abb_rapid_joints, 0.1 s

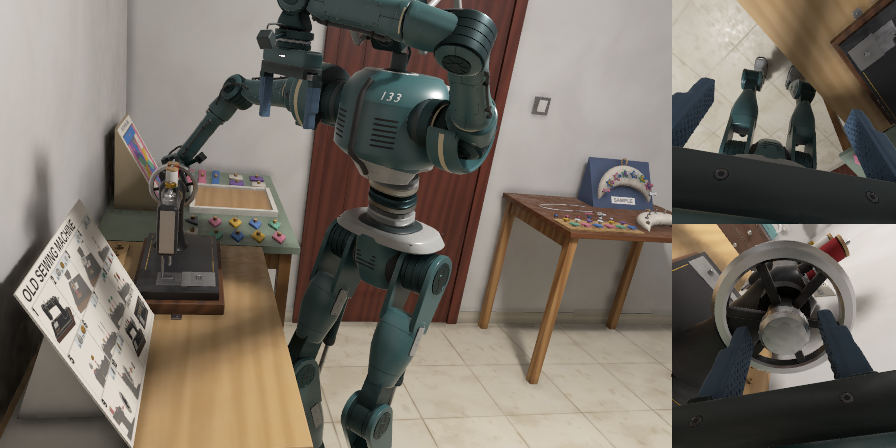R joints -1 86 -62 65 29 94 -36, 296 -495 198, 57 82 1, 29 -21 93, 55. L joints 126 20 -98 89 -56 96 -111, 414 44 486, 0 0 -100, 0 -100 0, 110. Torso joints 454. Base. Camera 1144 810 641, -73 -61 -32, -67 73 13
T_ROB_R: MoveAbsJ [-1.3,86.4,-62.1,65.3,29.3,94.1,-35.8], vmax, fine, tool0;
T_ROB_R: g_MoveTo 55.1;
T_ROB_L: MoveAbsJ [126.4,19.9,-97.8,89.4,-55.9,95.5,-111.1], vmax, fine, tool0;
T_ROB_L: g_MoveTo 110.0;
Set_torso [454.0];
Set_base [0.0,0.0,0.0];

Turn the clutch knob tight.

T_ROB_R: MoveAbsJ [-1.6,86.2,-62.3,63.9,29.5,95.5,-35.9], vmax, fine, tool0;
Set_base [0.1,0.1,0.0];
